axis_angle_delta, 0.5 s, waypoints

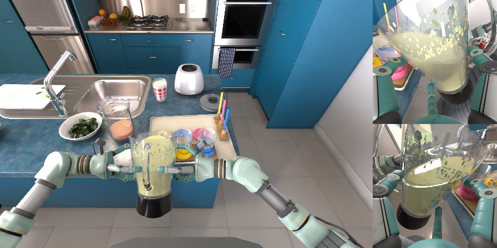R 458 55 129, 20 97 -16, 69 -25 -67, 117, tips 0 -75 146, 51 44 145, -44 37 146. L 460 161 128, 12 -98 -16, -70 -20 68, 119, tips 0 77 146, 46 -47 145, -46 -38 146. Base. Head 0 43. Camera 112 2 643, 73 0 -69, 0 -100 0

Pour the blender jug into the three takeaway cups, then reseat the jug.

right position: -0.6 1.2 1.6; rotation: 0.08 1.00 0.05 9.7; gripper: 10.2; thumb: 0.0 0.8 0.2; index: -0.1 -1.4 0.2; middle: 0.1 -1.2 0.1
left position: -0.4 -1.3 1.7; rotation: -0.07 1.00 -0.05 9.3; gripper: 10.3; thumb: 0.0 -0.9 0.2; index: 0.4 1.8 0.2; middle: 0.2 1.3 0.1
base: 0.0 0.1 0.0
